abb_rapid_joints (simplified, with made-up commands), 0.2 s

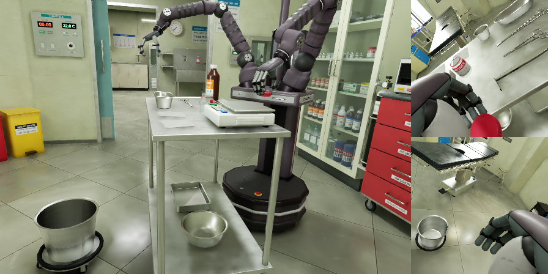R joints 42 8 5 85 2 40 -13, 500 -620 1096, 10 17 -98, 88 -48 0, 70, tips 15 -1 140, 21 84 141, 4 85 140, -12 85 136, -27 88 121. L joints 10 17 15 119 -12 16 -26, 565 193 948, -1 0 -100, -82 57 1, 43, tips 15 -11 139, 21 -69 141, 4 -70 140, -12 -63 136, -27 -66 120. Torso joints 514. Camera 1674 704 1074, -77 -57 -28, -61 79 4
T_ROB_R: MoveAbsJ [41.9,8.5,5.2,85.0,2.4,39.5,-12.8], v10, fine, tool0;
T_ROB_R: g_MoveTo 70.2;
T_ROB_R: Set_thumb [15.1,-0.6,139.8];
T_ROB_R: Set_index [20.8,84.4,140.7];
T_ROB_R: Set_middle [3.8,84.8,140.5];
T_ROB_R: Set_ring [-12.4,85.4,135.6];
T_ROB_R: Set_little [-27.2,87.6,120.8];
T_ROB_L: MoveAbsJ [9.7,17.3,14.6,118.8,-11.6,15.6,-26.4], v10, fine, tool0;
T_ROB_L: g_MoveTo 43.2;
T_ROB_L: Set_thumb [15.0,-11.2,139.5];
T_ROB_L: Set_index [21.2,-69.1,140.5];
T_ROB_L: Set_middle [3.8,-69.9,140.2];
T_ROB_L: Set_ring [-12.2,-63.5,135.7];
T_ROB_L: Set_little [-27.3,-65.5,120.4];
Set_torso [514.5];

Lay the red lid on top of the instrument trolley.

T_ROB_R: MoveAbsJ [42.0,8.5,5.2,85.0,2.4,39.7,-12.8], v10, fine, tool0;
T_ROB_R: g_MoveTo 69.9;
T_ROB_R: Set_thumb [15.3,-0.1,139.8];
T_ROB_R: Set_index [20.9,84.8,141.3];
T_ROB_R: Set_middle [3.8,84.9,140.5];
T_ROB_R: Set_ring [-12.4,85.2,135.6];
T_ROB_R: Set_little [-27.2,87.9,121.1];
T_ROB_L: MoveAbsJ [-3.4,24.3,6.8,112.9,-18.0,14.2,-15.0], v300, fine, tool0;
T_ROB_L: g_MoveTo 28.8;
T_ROB_L: Set_thumb [16.3,-29.5,137.3];
T_ROB_L: Set_index [20.3,-57.7,137.6];
T_ROB_L: Set_middle [4.3,-61.9,137.4];
T_ROB_L: Set_ring [-12.2,-63.4,135.7];
T_ROB_L: Set_little [-27.3,-65.4,120.4];
